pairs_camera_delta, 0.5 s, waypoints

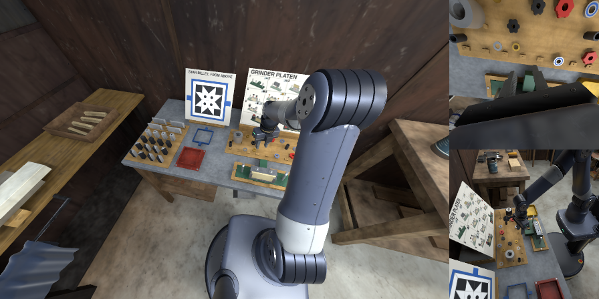R 187 -20 757, 0 59 81, 98 -17 13, 35. Base. Camera 703, 0 -59 -81

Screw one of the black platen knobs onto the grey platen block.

position x=-18 y=-52 z=+69 rotation rx=+0.1 ry=-7.8 rz=-10.2
